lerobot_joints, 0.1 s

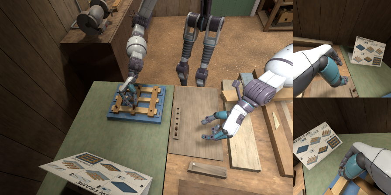R joints 32 27 -40 88 2 -35 110, 783 -92 112, 45 69 -56, 79 -60 -10, 0, tips 21 42 153, 25 69 155, 9 56 78. L joints 56 61 -66 88 62 -17 71, 783 348 221, 28 -68 -68, -92 -39 2, 28, tips 22 -24 153, 22 -92 155, 9 -55 93. Torso joints 552. Camera 1134 376 892, -44 -42 -79, -55 82 -13
{"right_j1.pos": 32.1, "right_j2.pos": 27.3, "right_j3.pos": -39.8, "right_j4.pos": 88.0, "right_j5.pos": 2.4, "right_j6.pos": -35.3, "right_j7.pos": 110.0, "right_grip.pos": 0, "right_thumb_x.pos": 21.4, "right_thumb_y.pos": 42.2, "right_thumb_z.pos": 152.8, "right_index_x.pos": 24.7, "right_index_y.pos": 69.3, "right_index_z.pos": 154.6, "right_middle_x.pos": 9.0, "right_middle_y.pos": 55.5, "right_middle_z.pos": 78.5, "left_j1.pos": 56.0, "left_j2.pos": 61.0, "left_j3.pos": -65.6, "left_j4.pos": 87.6, "left_j5.pos": 61.8, "left_j6.pos": -17.3, "left_j7.pos": 71.4, "left_grip.pos": 24, "left_thumb_x.pos": 21.7, "left_thumb_y.pos": -24.3, "left_thumb_z.pos": 152.9, "left_index_x.pos": 21.7, "left_index_y.pos": -91.8, "left_index_z.pos": 154.7, "left_middle_x.pos": 8.9, "left_middle_y.pos": -54.6, "left_middle_z.pos": 92.7, "t1.pos": 552.3}

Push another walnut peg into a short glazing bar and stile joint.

{"right_j1.pos": 32.1, "right_j2.pos": 27.6, "right_j3.pos": -39.7, "right_j4.pos": 86.8, "right_j5.pos": 2.9, "right_j6.pos": -34.1, "right_j7.pos": 109.6, "right_grip.pos": 0, "right_thumb_x.pos": 22.5, "right_thumb_y.pos": 51.8, "right_thumb_z.pos": 150.0, "right_index_x.pos": 25.9, "right_index_y.pos": 60.5, "right_index_z.pos": 151.7, "right_middle_x.pos": 9.0, "right_middle_y.pos": 54.7, "right_middle_z.pos": 79.0, "left_j1.pos": 56.0, "left_j2.pos": 61.0, "left_j3.pos": -65.6, "left_j4.pos": 87.6, "left_j5.pos": 61.8, "left_j6.pos": -17.3, "left_j7.pos": 71.4, "left_grip.pos": 24, "left_thumb_x.pos": 21.7, "left_thumb_y.pos": -24.4, "left_thumb_z.pos": 153.0, "left_index_x.pos": 21.6, "left_index_y.pos": -91.6, "left_index_z.pos": 154.7, "left_middle_x.pos": 8.9, "left_middle_y.pos": -54.6, "left_middle_z.pos": 92.9, "t1.pos": 552.3}
